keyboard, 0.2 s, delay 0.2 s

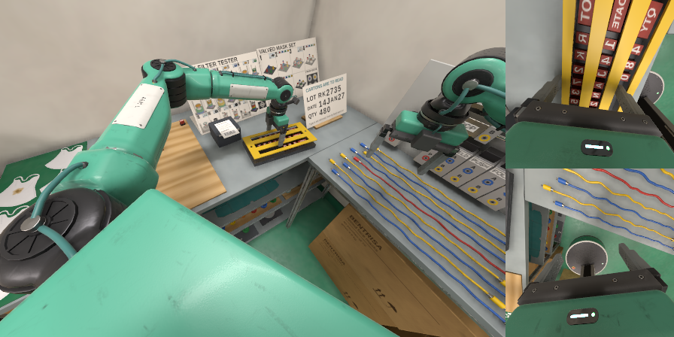R 372 330 292, 0 100 0, 87 0 -49, 110. L 98 505 598, -1 100 -1, 38 -1 -92, 105. Base. Head 29 51. Camera 562, 0 78 63, 100 0 0

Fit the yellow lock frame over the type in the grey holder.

L> f4 x10
